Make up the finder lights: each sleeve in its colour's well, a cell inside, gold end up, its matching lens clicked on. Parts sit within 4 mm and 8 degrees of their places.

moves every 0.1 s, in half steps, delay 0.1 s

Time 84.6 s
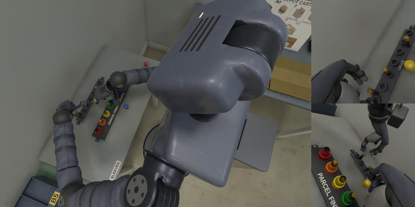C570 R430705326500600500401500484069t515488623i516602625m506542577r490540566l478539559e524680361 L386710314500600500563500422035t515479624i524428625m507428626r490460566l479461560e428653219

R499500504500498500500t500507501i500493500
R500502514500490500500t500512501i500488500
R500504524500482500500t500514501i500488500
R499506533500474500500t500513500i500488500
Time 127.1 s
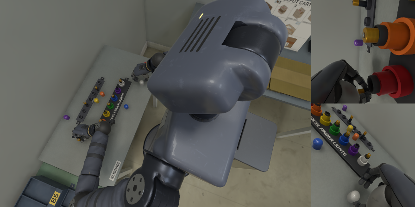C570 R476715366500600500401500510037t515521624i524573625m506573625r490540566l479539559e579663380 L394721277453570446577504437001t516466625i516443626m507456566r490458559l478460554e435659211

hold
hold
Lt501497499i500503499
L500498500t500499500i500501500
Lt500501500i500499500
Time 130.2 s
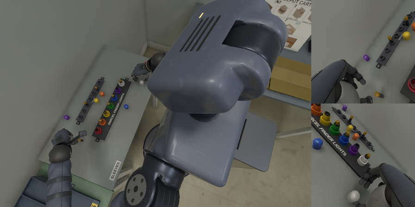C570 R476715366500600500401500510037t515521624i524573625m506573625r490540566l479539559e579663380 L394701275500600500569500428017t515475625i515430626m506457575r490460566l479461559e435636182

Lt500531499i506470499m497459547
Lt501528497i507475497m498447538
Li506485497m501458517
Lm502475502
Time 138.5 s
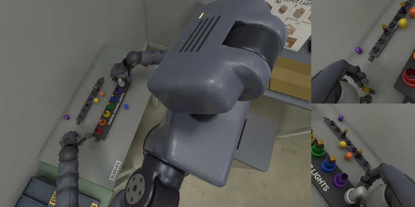C570 R444712364500600500400500502019t515531624i523565625m506565625r490542556l478542551e547673379 L394717275501600500569500428022t515472624i523435625m506435626r490460566l479461559e436642186

R500508500t505537481i497480493m499482491
R500512500
R500520500500498498500i497479492m500481491
R500532500
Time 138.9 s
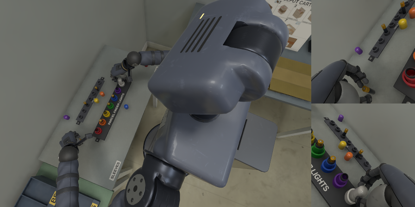C570 R444713364499600500400499502017t516532623i523564625m506564624r490543556l478542551e547673378 L394717275500600500569500428022t515472624i523435625m506435626r490460566l479461559e436642186

R502542500t504536482m500482492
R502540502
R502524502
hold
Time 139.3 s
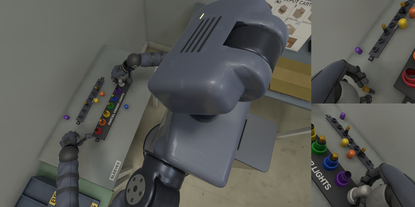C570 R444717364499600500400499501016t517532623i523563625m506563624r490543556l478542551e547674378 L394717275500600500569500428022t515472624i523435625m506435626r490460566l479461559e436642186

R502516502
R502500502
R502482502
R500470502
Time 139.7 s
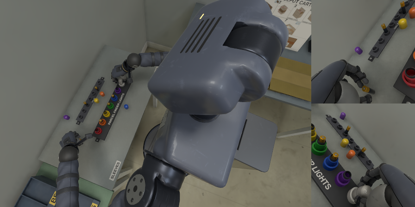C570 R444714364500600500400500501009t517538622i522561624m506564625r490543556l478542551e547674378 L394717275501600500569500428022t515472624i523435625m506435626r490460566l479461559e436642186

R502470500t502530485i498483494m499478489r500500499
R502480500t500523490i499485495m500480490l500501499
R502492500t500516493i499490497m503487494
Rt500514494i499493497m505490495
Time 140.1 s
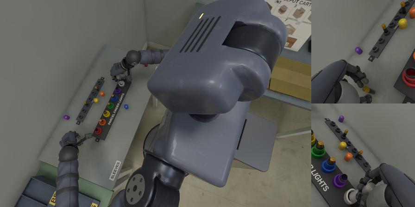C570 R444711364500600500400500501006t517539622i523557624m505563625r490543556l478542551e546673379 L394717275501600500569500428022t515472624i523435625m506435626r490460566l479461559e436642186

Rt500513495i499496498m500490496
Rt500510496i499497499m500491496l500499500
hold
R502500500504500501500t501513496i499495499m500489496
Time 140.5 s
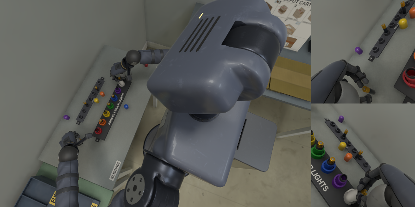C570 R444711364500600500400500501006t516539622i523557624m506563625r490543556l478542551e546673379 L394717275501600500569500428022t515472624i523435625m506435626r490460566l479461559e436642186

R502500498509500507500t500512496m500490496
R503500493516500510500t500511497i500496499m500491497
R505500491522500513500t500510497
R505500491527500516500t500508497i500498499m500492497
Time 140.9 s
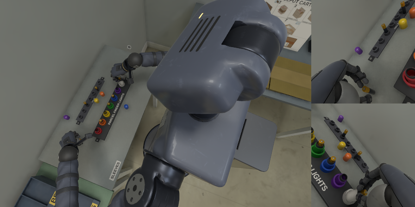C570 R445710363493599511400493501006t517539623i523556624m505563626r490543556l478542551e549674377 L394717275501600500569500428022t515472624i523435625m506435626r490460566l479461559e436642186

R505500491527500518500t500506498i500499500m500493498
R503500491525500518500t499503499i500501500m501494498
R503500491524500514500t499502499m501495498
R503502493520500511500t499501499i500501500m500496498r500500501l501500501
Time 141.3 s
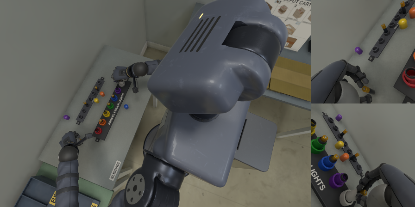C570 R445710362481594529402481499007t517537623i523557624m506562626r490543556l478542551e555677371 L394717275501600500569500428022t515472624i523435625m506435626r490460566l479461559e436642186

R501502496513500508500m500497499
R502502498507500505500t499505499m500497499r500500502l501500502
Rt500510497i499498500m500495498r500500501l500500501
Rt500511496i499497499m500494497r499500500
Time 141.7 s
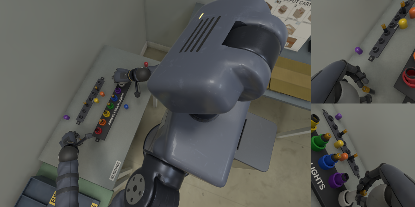C570 R445711362477591535403476497008t517538623i523558624m506562626r490543557l478542552e557678369 L394717275501600500569500428022t515472624i523435625m506435626r490460566l479461559e436642186

Rt500509497r499500499l500500499
Rt499506498i500498500m500493498
hold
R500496500496500499500r500501499
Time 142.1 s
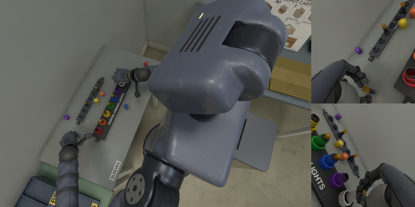C570 R445710362477591535403476497005t517539623i523556624m507562626r489543557l478542551e557678369 L394717275501600500569500428022t515472624i523435625m506435626r490460566l479461559e436642186

R500496500491500497500t499504499i500501500m499494498
R500498502490500498500t499502500m499496498
R500500502491500497500t499500500r500499501l501500501
R500506502t499499500i500502501m500498499r500498503l501499502
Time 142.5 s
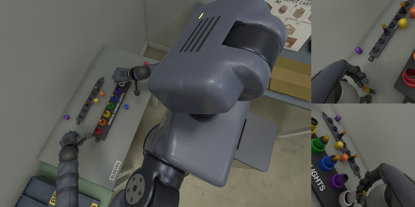C570 R445710362479593529402478499005t517539623i523557624m506561626r490543556l478542551e556678370 L394717275501600500569500428022t515472624i523435625m506435626r490460566l479461559e436642186

R500512500r500498504l501499503
R502518500t499499501r500499504l501499503
R502524502t499498501l500499503
R503526504t499500500r500500502
